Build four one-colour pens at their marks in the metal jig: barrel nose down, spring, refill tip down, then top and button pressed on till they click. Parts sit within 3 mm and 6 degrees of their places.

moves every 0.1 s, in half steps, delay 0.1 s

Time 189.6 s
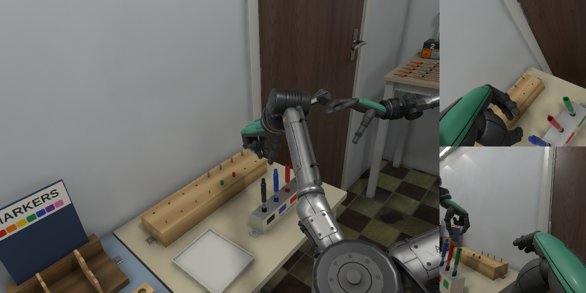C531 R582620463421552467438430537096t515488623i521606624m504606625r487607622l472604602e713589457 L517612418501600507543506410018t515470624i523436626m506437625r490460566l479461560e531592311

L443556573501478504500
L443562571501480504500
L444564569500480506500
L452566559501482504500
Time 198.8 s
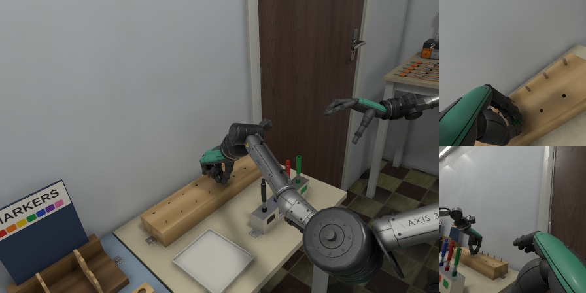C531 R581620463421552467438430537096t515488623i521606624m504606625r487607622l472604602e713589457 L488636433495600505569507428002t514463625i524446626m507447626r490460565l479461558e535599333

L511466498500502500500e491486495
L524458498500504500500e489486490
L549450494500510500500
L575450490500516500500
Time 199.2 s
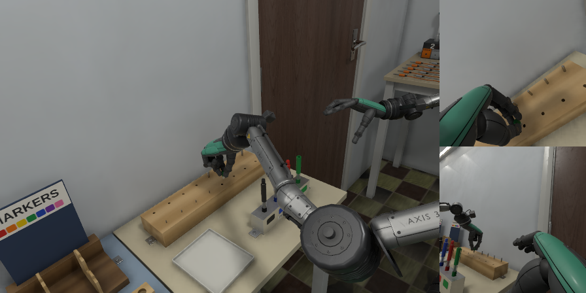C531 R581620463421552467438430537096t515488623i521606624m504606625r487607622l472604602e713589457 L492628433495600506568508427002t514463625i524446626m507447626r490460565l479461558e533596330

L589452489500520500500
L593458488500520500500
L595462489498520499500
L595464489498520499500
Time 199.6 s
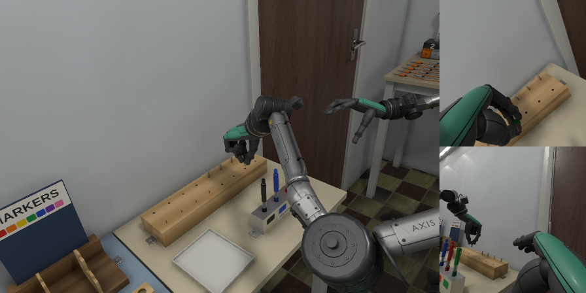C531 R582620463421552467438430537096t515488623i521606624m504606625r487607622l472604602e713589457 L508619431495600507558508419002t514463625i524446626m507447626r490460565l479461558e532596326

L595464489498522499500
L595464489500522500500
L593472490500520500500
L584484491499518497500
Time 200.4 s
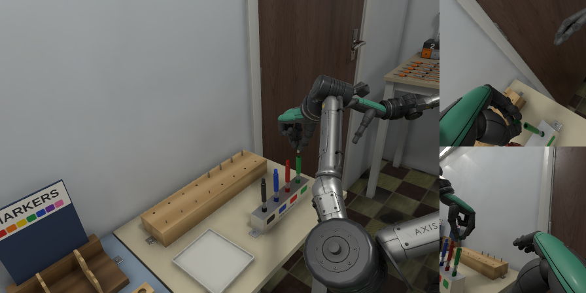C531 R582620463421552467438430537096t515488623i521606624m504606625r487607622l472604602e713589457 L542612428496600507537508407002t514463625i524446626m507447626r490460565l479461558e533597325

hold
hold
L500502500499500497500
L500504500497500497500
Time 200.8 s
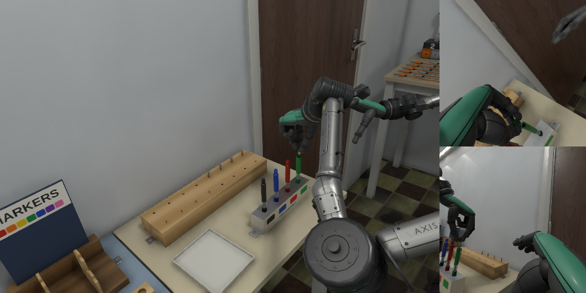C531 R582620463421552467438430537096t515488623i521606624m504606625r487607622l472604602e713589457 L542612428496600506536507407002t514463625i524446626m507447626r490460565l479461558e533597325

L499506502
L499506502496500499500
L500508500
L500508500
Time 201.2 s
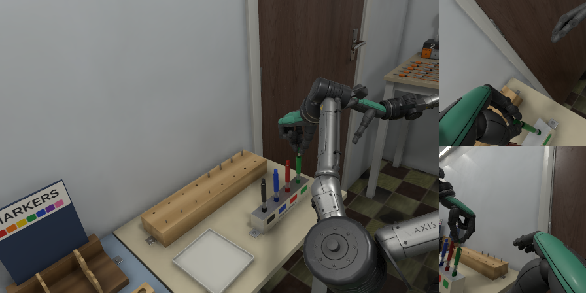C531 R581620463421552467438430537096t515488623i521606624m504606625r487607622l472604602e713589457 L542614428498600504537504407002t514463625i524446626m507447626r490460565l479461558e533597326

L498510499
L498510499
L500508500
hold
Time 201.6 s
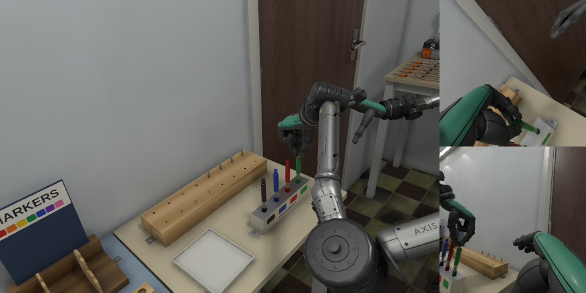C531 R581620463421552467438430537096t515488623i521606624m504606625r487607622l472604602e713589457 L542616428498600504537504407002t514463625i524446626m507447626r490460565l479461558e533598325

hold
hold
hold
hold
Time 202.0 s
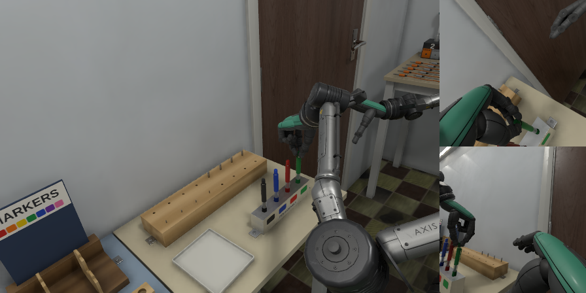C531 R581620463421552467438430537096t515488623i521606624m504606625r487607622l472604602e713589457 L542616428498600504537504407002t514463625i524446626m507447626r490460565l479461558e533598325

hold
Li500501500
L500500500t500499500m500501500
Lt500501500i500499500m500499500
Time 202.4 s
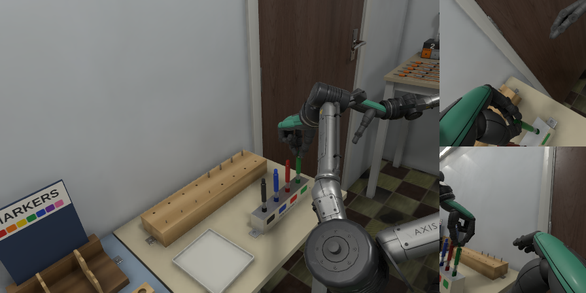C531 R581620463421552467438430537096t515488623i521606624m504606625r487607622l472604602e713589457 L542616428498600504537504407002t514463625i524445626m507447626r490460565l479461558e533598325

Lt500502500i500498500m500498500
L501498498t500502500i500497500m500497500
Lt500503500i500497500m500497500
Lt500506500i500493500m500492500
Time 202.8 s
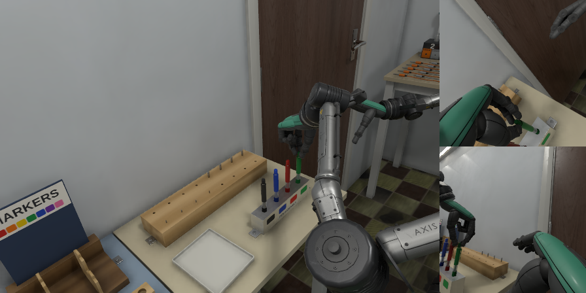C531 R581620463421552467438430537096t515488623i521606624m504606625r487607622l472604602e713589457 L542616428498600504537504407006t514465625i524443626m507445626r490460565l479461558e533598325

L500496500t501507500i500492500m500491500r500500501l500500501
L500486500t501504500
L500476500
L500472500t500500499i500499499
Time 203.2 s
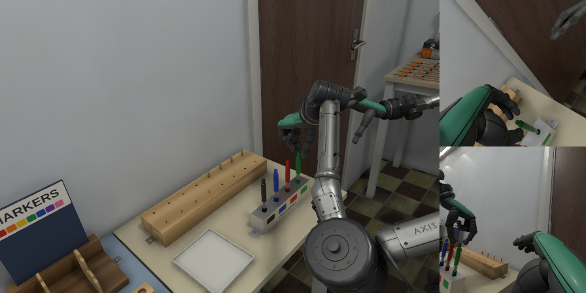C531 R581620463421552467438430537096t515488623i521606624m504606625r487607622l472604602e713589457 L542614428498600504537504407021t515471625i524435626m507436626r490460566l479461559e533598326

L500476500
L500484500
hold
hold
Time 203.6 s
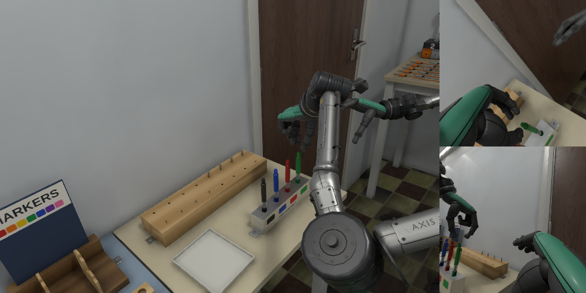C531 R581620463421552467438430537096t515488623i521606624m504606625r487607622l472604602e713589457 L542610428498600504537504407021t515471624i524435625m507435626r490460566l479461559e532596327

hold
Lt504498501i500496501m500499500
Lt528486497i502476501m500488503r500500505l500500501
Lt546467485i503448492m500455503r498491535l500501513
Lt545451468i502439480m498428488r493449554l493478540
Lt520444458i500449472m497432476r492404530l481435537
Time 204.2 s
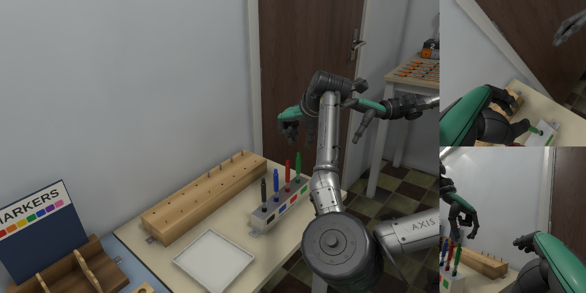C531 R581620463421552467438430537096t515488623i521606624m504606625r487607622l472604602e713589457 L542610428498600504537504407035t553451617i527396623m507405631r490459589l479463568e532596327

Lt496455463m498458474r495412500l479423513
Ll486440485
Lt492492495i499500501m500496496l497476485
Lt498507506i494522519m499521515r500505504
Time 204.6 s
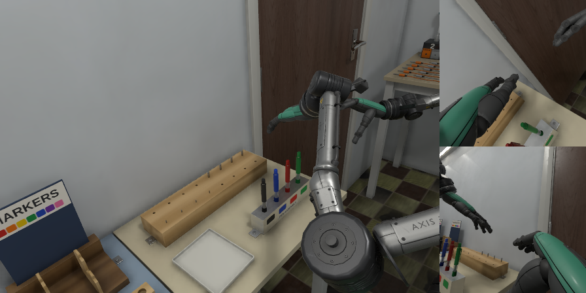C531 R581620463421552467438430537096t515488623i521606624m504606625r487607622l472604602e713589457 L542610428498600504537504407031t561400576i526358599m505349605r483364607l459387594e532596327

Lt494521513i491555530m499569520r502543516l503520513
Lt484535511i492580522m501599488r505586497l511561511
Lt471543501i497569507m502579458r506584460l517577481
Lt471538493m503537456r505549451l514555462
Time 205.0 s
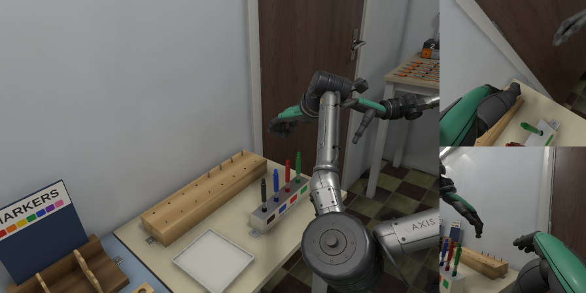C531 R581620463421552467438430537096t515488623i521606624m504606625r487607622l472604602e713589457 L542610428498600504537504407000t547424588i516426629m503438612r486432614l466425604e532596327

Lt480524493r502513468l509519463
Lt490511498i500504499m500502493
Lt496502498m500500495r500500494l501500494
L501500498502498501500t499501499r500499495l501500497
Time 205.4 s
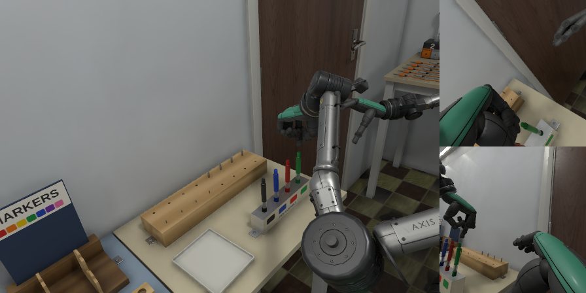C531 R581620463421552467438430537096t515488623i521606624m504606625r487607622l472604602e713589457 L542610428498600504537504407000t523455582i517451625m506457578r490460570l477461561e532596327

L501502498506492502500t499501498
L501506498511482506500r500500499l500500499
L503508497516472510500t499500499
L504510495519470511500
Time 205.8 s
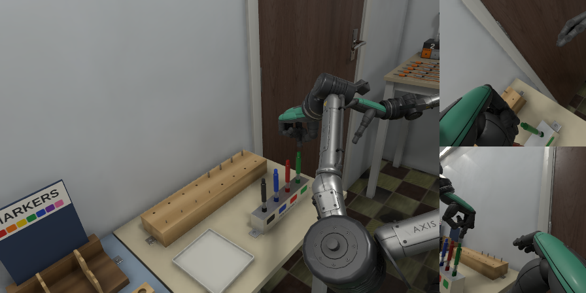C531 R581620463421552467438430537096t515488623i521606624m504606625r487607622l472604602e713589457 L542611428495599509545511411000t522456580i517452625m506456574r490460566l478461559e533598325

L503510497518472510500
L501510498513478507500
L501510498507488505500
L501512498503494503500
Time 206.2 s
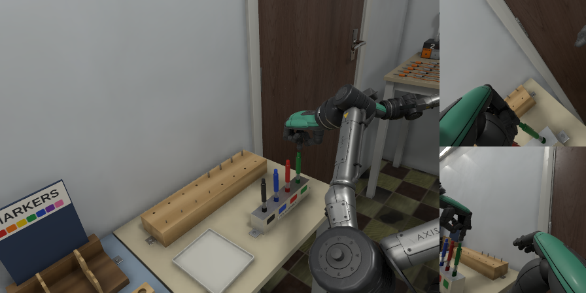C531 R582620463421552467438430537096t515488623i521606624m504606625r487607622l472604602e713589457 L542613428486597518559523423000t521456580i517452625m506456574r490460566l478461559e535602324

L500512500
L500514500
L498518499
L498524499
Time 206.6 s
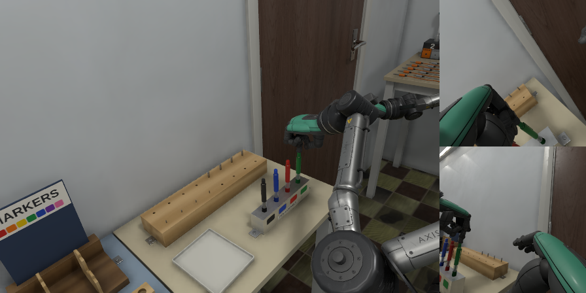C531 R582620463421552467438430537096t515488623i521606624m504606625r487607622l472604602e713589457 L542615428484597519560525424000t521456580i517452624m506456574r490460566l478461559e536603323

L498532499
L498534499
hold
L496526499
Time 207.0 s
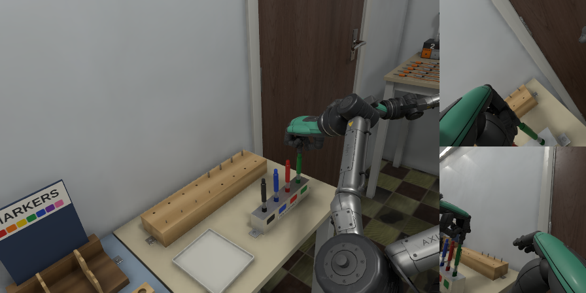C531 R582620462421552467438430537096t515488623i521606624m504606625r487607622l472604602e713589457 L542616428484596521560527425000t521456580i517453624m506456574r490460566l478461559e536603323

L496512499i500498501
L496498499
L498486499i500498501
L490480492
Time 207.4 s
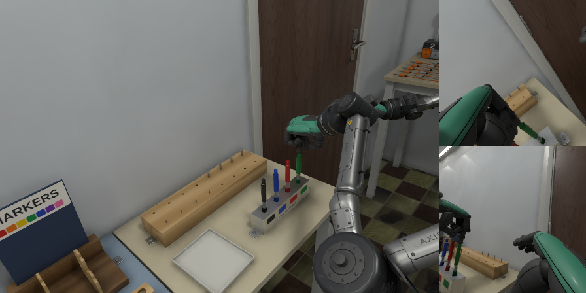C531 R582620463421552467438430537096t515488623i521606624m504606625r487607622l472604602e713589457 L541615427484597519560525424000t521456580i517453624m506456574r490460566l478461559e536603323

L473480474e486478468
L461492461i500501500
L457508459
L468516470
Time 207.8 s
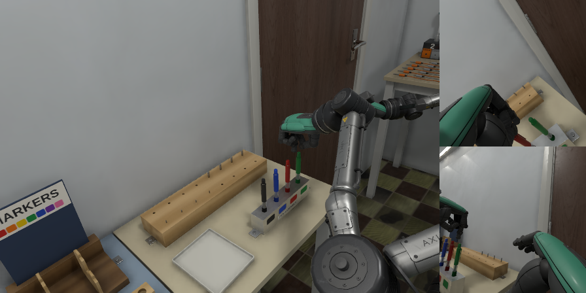C531 R582620463421552467438430537096t515488623i521606624m504606625r487607622l472604602e713589457 L536613422484597519560524424000t521456580i517451625m506456574r490460566l478461559e534599314

L486516486
L497516497
L500518500
L500526500
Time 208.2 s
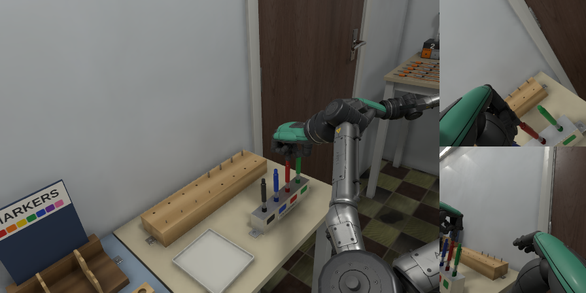C531 R582620463421552467438430537096t515488623i521606624m504606625r487607622l472604602e713589457 L532615419484597519560525424000t521456580i518453624m506456574r490460566l478461559e534598311

L498534499i499499500
L498538499i499499500
hold
L499528497
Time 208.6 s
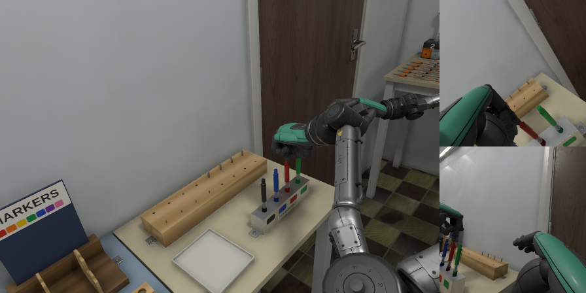C531 R582620462421552467438430537096t515488623i521606624m504606625r487607622l472604602e713589457 L532615419483596522560527424000t521456580i517452625m506456574r490460566l478461559e535599310

L499514497
L498502499
L497488501
L500484500
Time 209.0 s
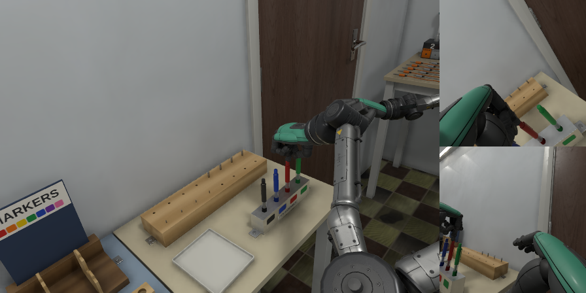C531 R581620463421552467438430537096t515488623i521606624m504606625r487607622l472604602e713589457 L532615419484597519560525424000t521456580i517454624m506456574r490460566l478461559e534598311

L502488501
Li500498501
hold
hold
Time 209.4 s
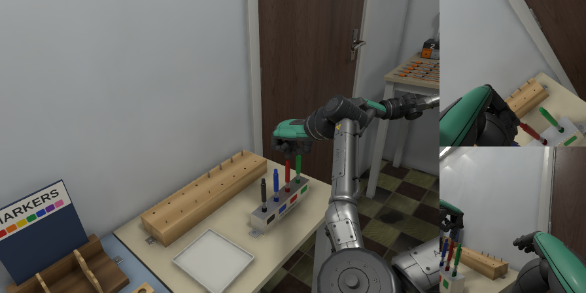C531 R582620463421552467438430537096t515488623i521606624m504606625r487607622l472604602e713589457 L532613419485597519560524424000t521456580i517454624m506456574r490460566l478461559e534598312

L491486490
L479474480
L463480466
L453498458501500498500
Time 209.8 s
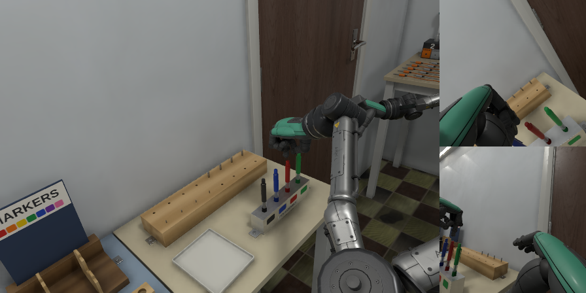C531 R581620463421552467438430537096t515488623i521606624m504606625r487607622l472604602e713589457 L530610417484597519560524424000t521456580i517452625m506456574r490460566l478461559e533596310

L465516467
L481528483
L493526495
L500520500e501496492
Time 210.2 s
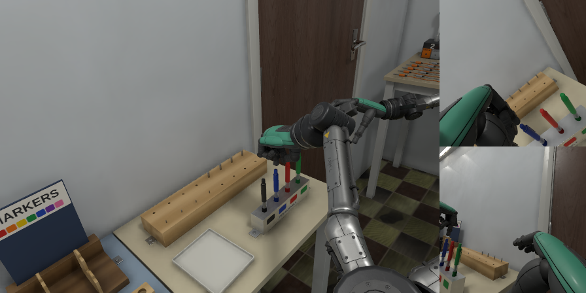C531 R581620463421552467438430537096t515488623i521606624m504606625r487607622l472604602e713589457 L523613410485597519560524424000t521456580i517452625m506456574r490460566l478461559e534593299

L502518501
L501522498
L501528498
L501534498498500499500
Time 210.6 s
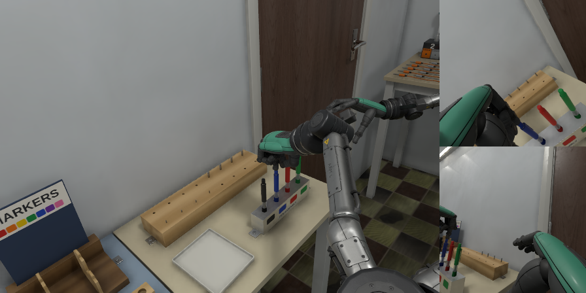C531 R582620463421552467438430537096t515488623i521606624m504606625r487607622l472604602e713589457 L523615411485597520560525424000t521456580i518452624m506456574r490460566l478461559e534592299

L498534499i499499500
L498532499
L498518499
L498504499
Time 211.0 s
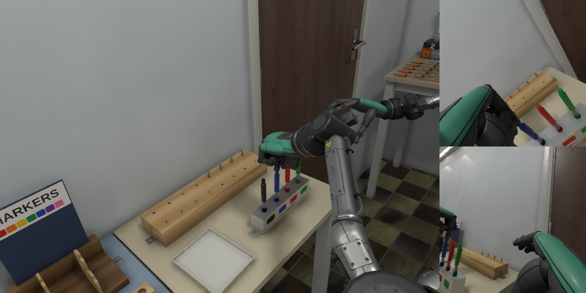C531 R582620462421552467438430537096t515488623i521606624m504606625r487607622l472604602e713589456 L524616411484596521560527424000t521456580i518455624m506456574r490460566l478461559e535592298

L498492499
L497482497i499497501
L483478483i499497501
L465484467
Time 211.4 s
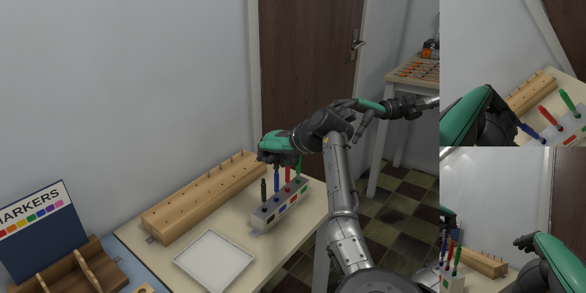C531 R581620463421552467438430537096t515488623i521606624m504606625r487607622l472604602e713589457 L523614410485597519560524424000t521456580i517454624m506456574r490460566l478461559e534592299

L457498459
L460512463i500499500
L474516476
L491516490
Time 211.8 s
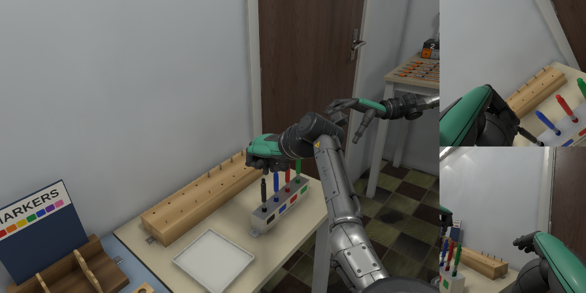C531 R581620463421552467438430537096t515488623i521606624m504606625r487607622l472604602e713589457 L515614402485597519560524424000t521456580i517454624m506456574r490460566l478461559e535583289

L500518500i500498501
L502522501
L503530499
L501538498
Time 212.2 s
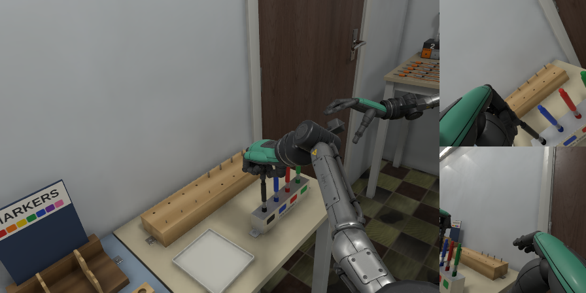C531 R582620463421552467438430537096t515488623i521606624m504606625r487607622l472604602e713589457 L514615402484597520560526424000t521456580i517452625m506456574r490460566l478461559e536583288

hold
L499534497i500503499
L499522497
L499508497
